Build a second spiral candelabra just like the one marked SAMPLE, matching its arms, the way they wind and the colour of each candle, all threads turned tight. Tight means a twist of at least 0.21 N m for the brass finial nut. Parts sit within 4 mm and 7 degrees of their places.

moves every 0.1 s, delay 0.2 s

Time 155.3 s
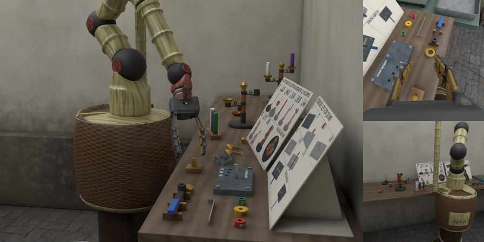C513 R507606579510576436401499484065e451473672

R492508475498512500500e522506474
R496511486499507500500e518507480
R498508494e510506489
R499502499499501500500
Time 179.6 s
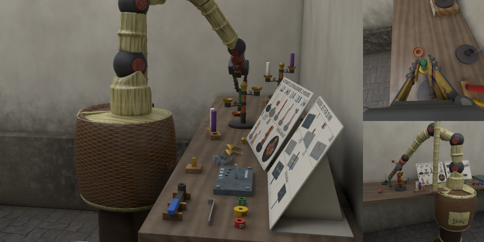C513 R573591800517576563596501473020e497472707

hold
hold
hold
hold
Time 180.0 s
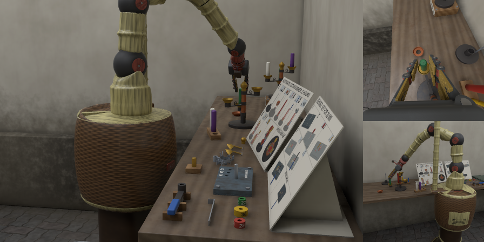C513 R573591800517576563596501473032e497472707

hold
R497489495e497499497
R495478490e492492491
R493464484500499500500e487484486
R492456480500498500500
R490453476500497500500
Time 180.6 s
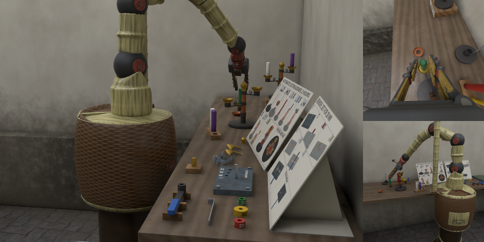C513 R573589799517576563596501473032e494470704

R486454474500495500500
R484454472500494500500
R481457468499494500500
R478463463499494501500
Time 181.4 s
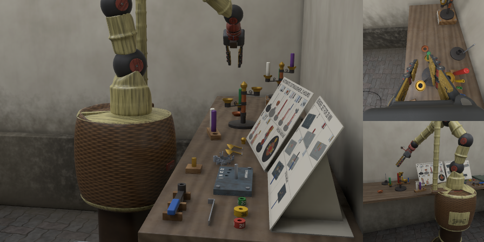C513 R561554774510575565599500485032e473452684

R473493452499494500500
R472500452499494500500
R472507452499494501500
R474517454499494501500
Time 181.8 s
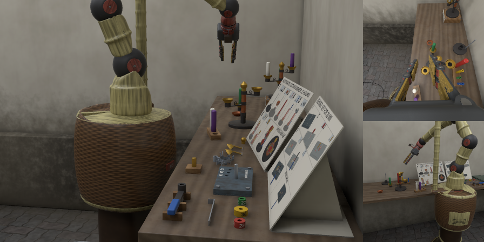C513 R552548757506575566600500491032e460449675

R477526459500494501500
R480536466500495501500
R484544473499495501500
R487550481499494500500
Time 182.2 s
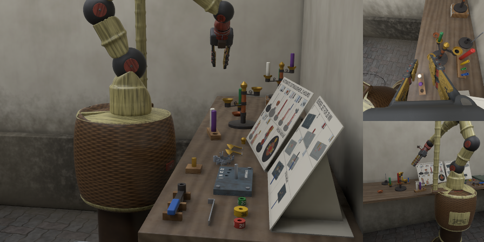C513 R541555736500575566600499500032e452450672

R491552488499494500500
R494550494499495500500
R496544498499496500500
R497532501
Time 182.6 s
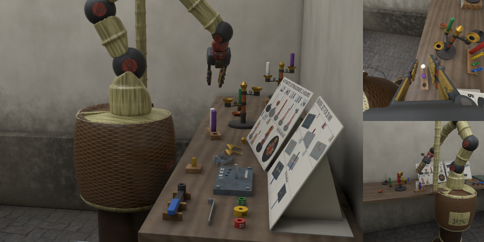C513 R536575728495575566600500508032e462454673

R497521503500498499500
R497509503500499499500
R498502501
hold
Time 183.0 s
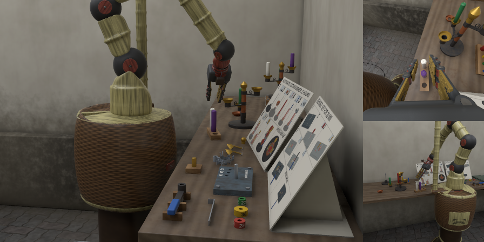C513 R536590728492575565599500512032e473459674

hold
hold
R499507505
R498515511
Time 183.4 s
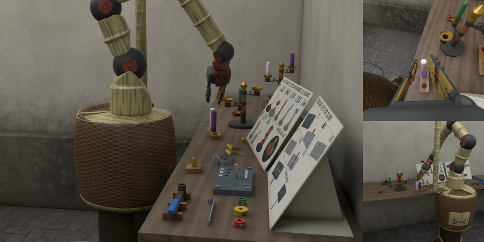C513 R535591728492575565599500513032e473459674

R498520512
R498520508
R498519504
R497516502
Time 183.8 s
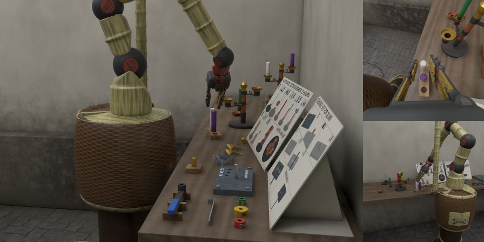C513 R535597733491575565599500513032e478462676

R498508500
hold
hold
R499498500500500500467
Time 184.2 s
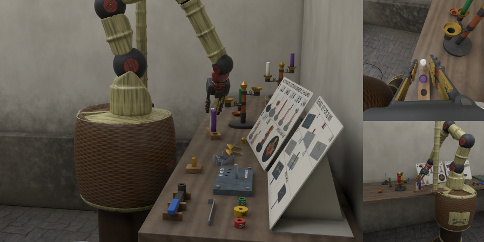C513 R535603733491575565599500513032e482465677

Re495504499
hold
hold
hold
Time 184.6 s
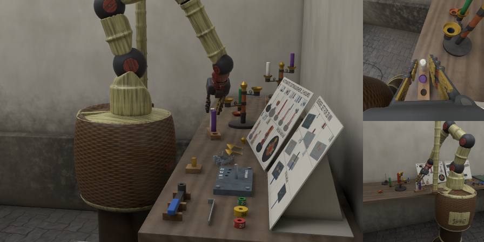C513 R535603733491575565599500513032e482466677

hold
hold
hold
hold
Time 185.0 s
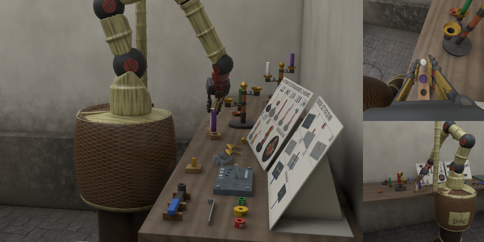C513 R535603733491575565599500513021e481466677

hold
R498490499
R499480500
R500470502500502500500e480488497
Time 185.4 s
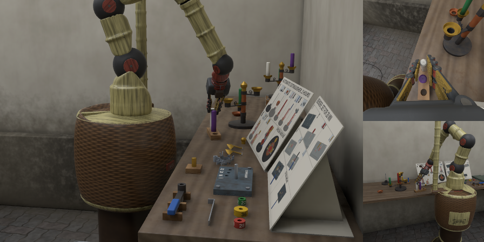C513 R535603733491575565599500513020e481466677

R502465505500504500500e475488497
R506459510500507500500
R510454516500508500500
R513453520500509500500
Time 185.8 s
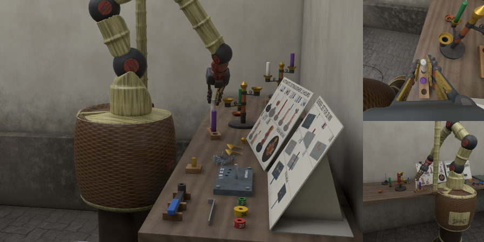C513 R536591735495576565600500508020e473461676

R514453522500509500500
R516455525501510500500
R518459528501510500500
R520467531501509500500
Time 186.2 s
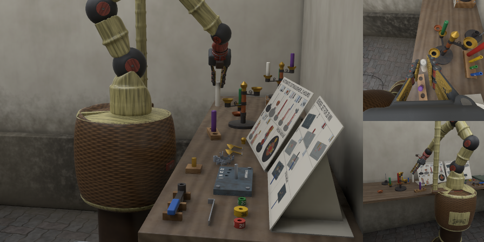C513 R542572743503576565600500495020e462455675

R520475531501508500500
R517487526501507499500
R512495519501505499500
R506504511501503499500
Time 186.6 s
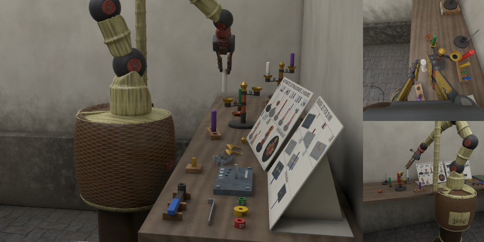C513 R550560756511576564598500483020e462451676

R501509504500502500500
R499509500
hold
hold
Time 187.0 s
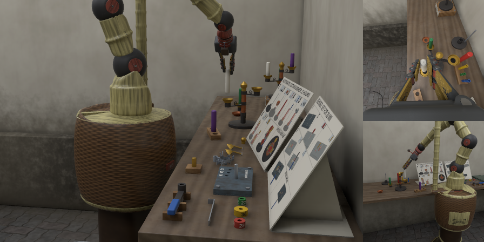C513 R553562761514576564598500479020e465452678

hold
R498504498500500499500
R499510497
R499514496
R500513497
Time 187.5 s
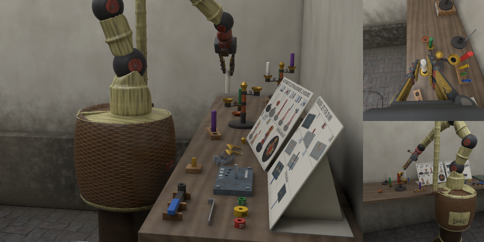C513 R553564761514576564598500478020e466452679

R499510498
R498506500
R498506500
R498507499
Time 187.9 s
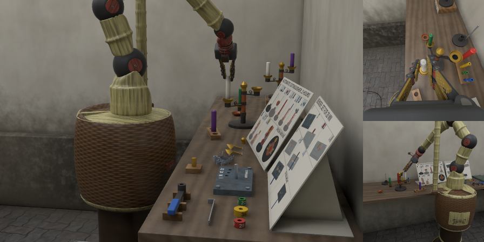C513 R553569760514576564598500478020e468454680

R499510499
R499512499
R498512499
R498509499
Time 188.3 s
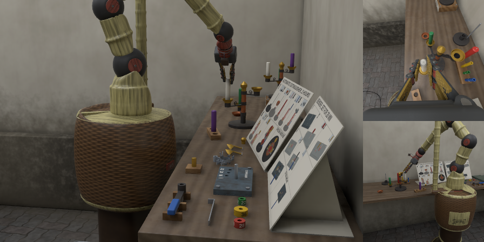C513 R553573760514576564598500478020e470455680

R498505499
hold
hold
R498499500500500500512
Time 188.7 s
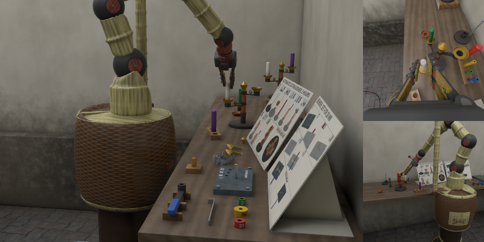C513 R553578760515576564598500478020e472457681

hold
hold
hold
hold
hold
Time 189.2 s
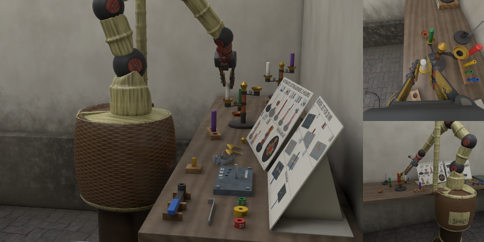C513 R553578760515575564598500478022e472457681

R499498499
hold
hold
hold
R497489495
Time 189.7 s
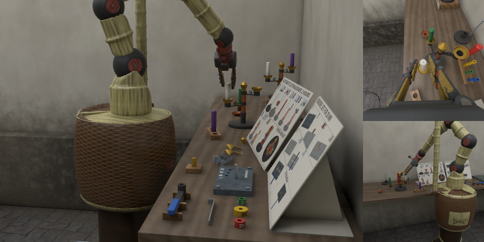C513 R553578760515575564598500478033e472457681

R496478490
R495465484
R493458481500501500500
R491452479
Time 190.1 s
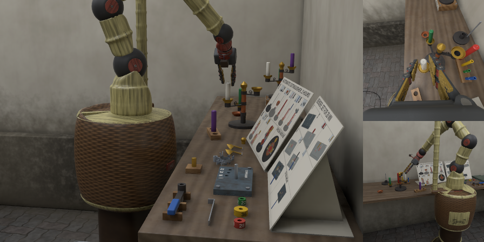C513 R553573757515575564598499478033e469455680

R489449480500502500500e465489485
R489448479500502500500e462492486
R488449479499502501500
R488449478499502501500
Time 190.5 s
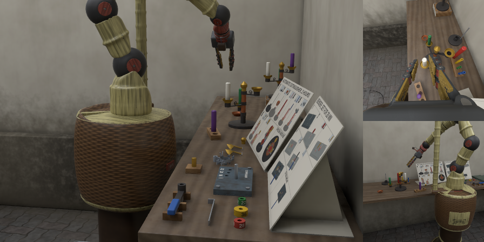C513 R549553749517575564597499476032e455450673

R487451477
R486453475500502500500
R485459473
R485473473500501501500
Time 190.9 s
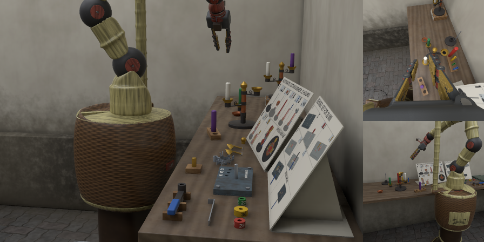C513 R545536741518575563596499473033e439447668

R486489474500501501500
R487513477499501501500
R488531480499502500500
R490545483
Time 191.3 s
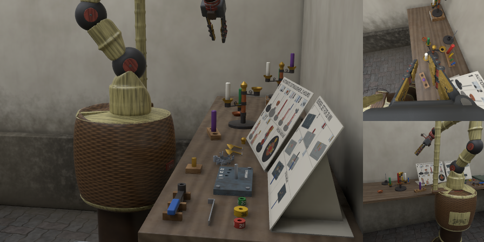C513 R539525730520575563596500471033e427448667

R491549486500502500500
R492552488500502500500
R493552490499502500500
R494553491499502500500
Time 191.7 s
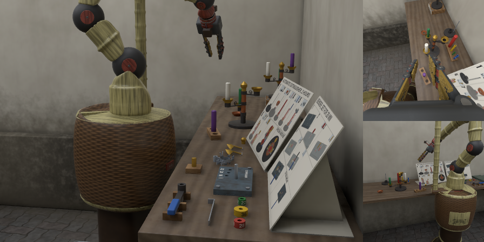C513 R535544722521575563595500468033e426450669

R494553492499503500500
R495553492500503500500
R494552492500503500500
R495548493
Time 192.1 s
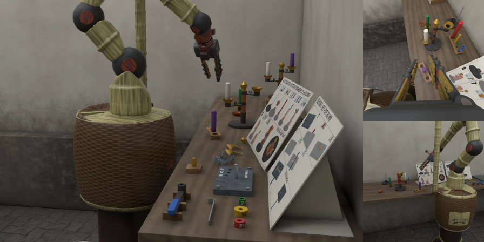C513 R534567719523575562594500465033e433452670

R496542495499502499500
R498532498
R499521502
R500509502
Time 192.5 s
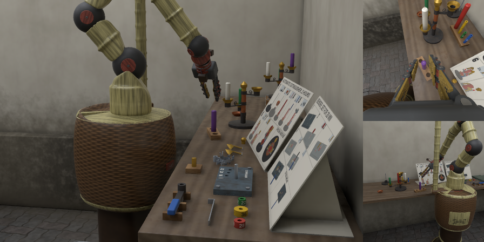C513 R533587717524575561593500463033e445457671

R499502501e497505500
Re494504500
hold
R499499500
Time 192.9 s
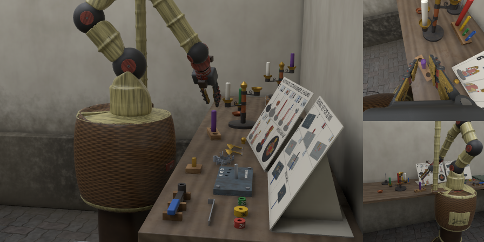C513 R533591718525575561593500462033e448460671

R501507505
R503515510
R503520510500501500500
R502520507
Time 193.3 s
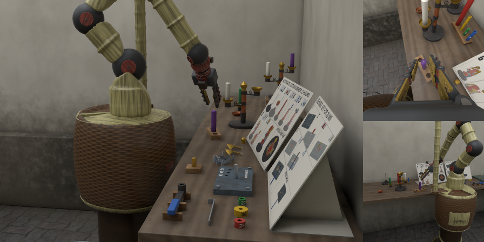C513 R533593719525575561593500463032e448461671

R500519504
R499516502
R499509500
hold
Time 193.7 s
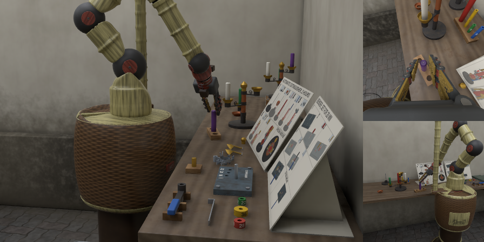C513 R535602722525576561592500462033e455465672

hold
R498498500500500500467
hold
hold
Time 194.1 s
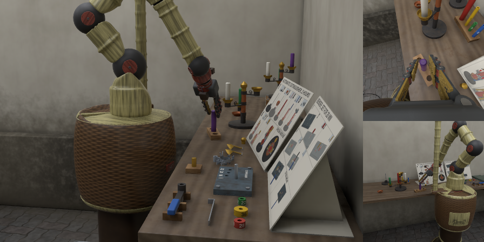C513 R535603722525575561592500462032e456467672

hold
hold
hold
hold
hold
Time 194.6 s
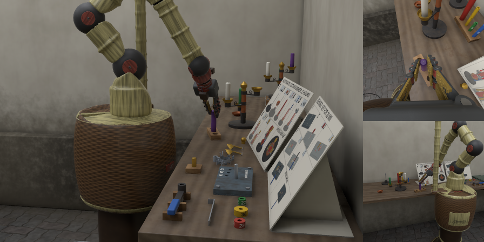C513 R535603722525575561592500462022e457467672

hold
hold
R499489499
R499478499
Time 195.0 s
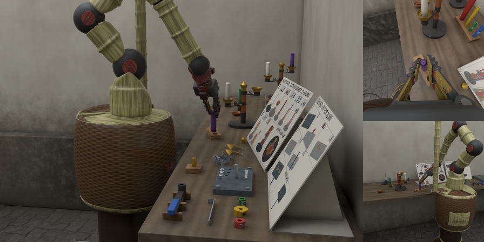C513 R535603722525575561592500462020e457467672

R499467500
R499461500500499500500
R499453500
R500447500
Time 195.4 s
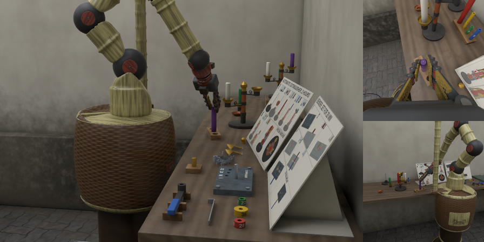C513 R535596722526575560592500461020e452463672

R501443501e470483496
R503442503500498500500
R507442506
R511446509
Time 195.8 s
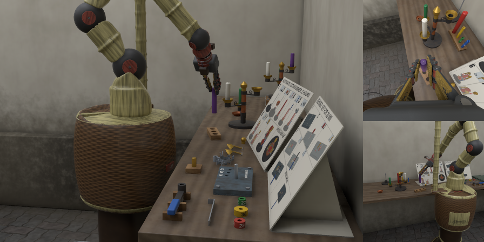C513 R535576722525576560592500462020e440455670

R519451515501499501500
R527458521
R536473527
R540486532
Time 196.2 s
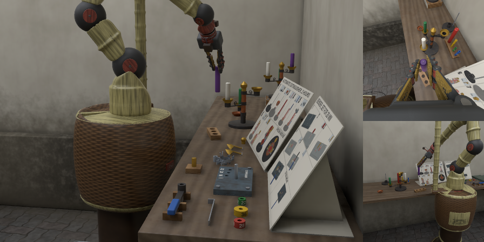C513 R540554726524576561593499463020e434449669

R542495534501499499500
R542497534
R542498533
R542497533
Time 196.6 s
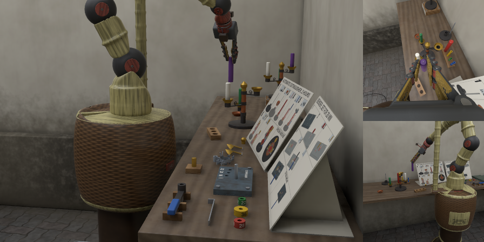C513 R556547739522576561594500465020e451447672

R541498533501500499500
R539498531
R533499526
R526500520501500498500
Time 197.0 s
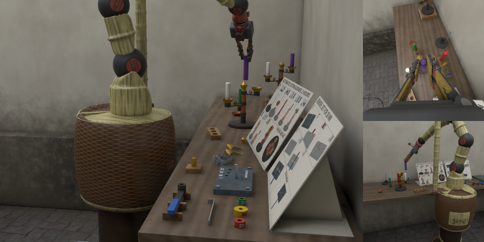C513 R574547753522576561594501465020e470448679

R514504512
R505509504501500499500
R500507500
R499502499
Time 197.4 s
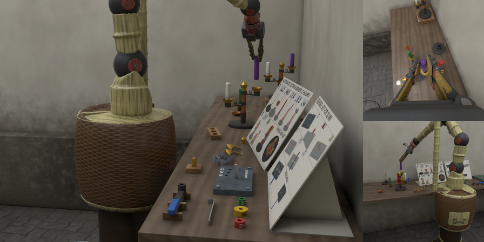C513 R585548762522576561594500466020e482451684

hold
hold
R499504498
R499510496
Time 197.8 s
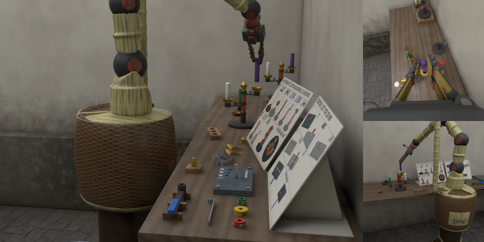C513 R586550763522576562594500466020e483452685

R499514496501500501500
R499513497
R499509498
R498506499
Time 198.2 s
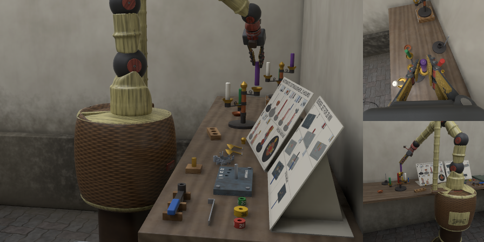C513 R587554762522575562594501466020e485453685

R498506499
R498508500
R498510500
R498512499
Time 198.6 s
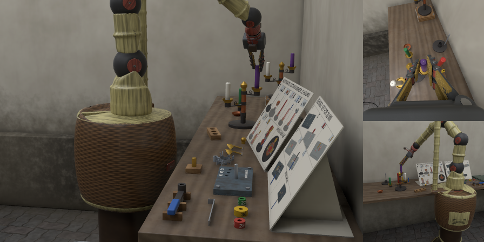C513 R587559762522575562594501466020e487454685

R498511499
R498509499
R498505499
hold
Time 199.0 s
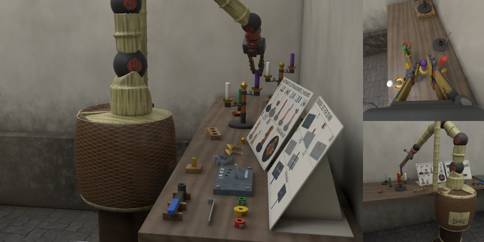C513 R587564762522575562594501466020e489456686

hold
R499499500499500500512
hold
hold
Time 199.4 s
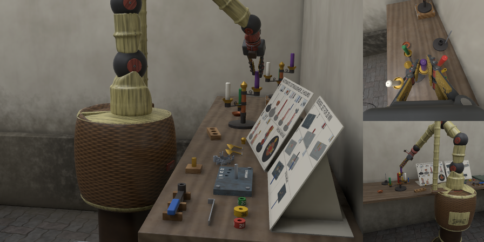C513 R587565762522575562594501466020e489456686

R498498499
R498497499
hold
hold
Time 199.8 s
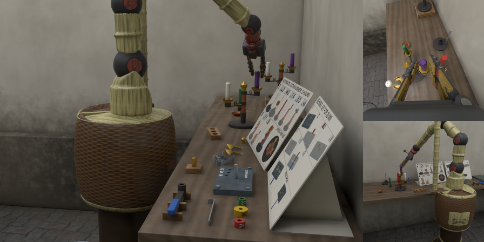C513 R587566762522576562594501466032e489456687

hold
R497488495
R495476489500500500540
R493462482501500500540
R490455477500500500540e478488487
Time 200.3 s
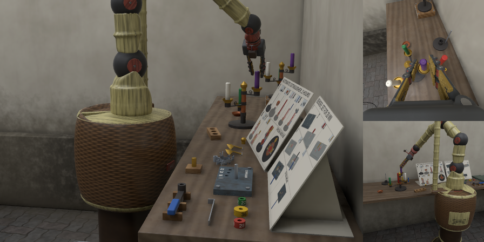C513 R587565762522576562594501466032e488456686

R489454472500500500540e475488486
R486462467500500500540e475490486
R486481464500500500540e482494488
R486500463499500501540e488498491
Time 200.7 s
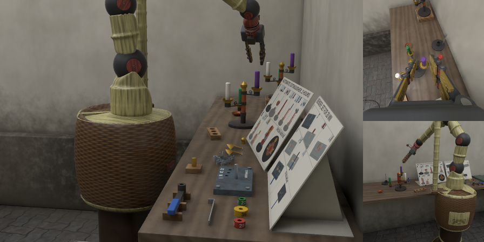C513 R583548752522575562594501466042e478450680

R489512471499500501540e497501494
R492513480500500500540e501502497
R495508491500500500540e503502499
R497502496500500500540e504502500
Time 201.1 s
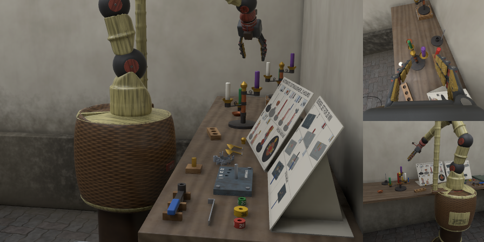C513 R578545738522575562594501465077e470448676

R498498499499500500538e504501501
Re504501501
hold
hold
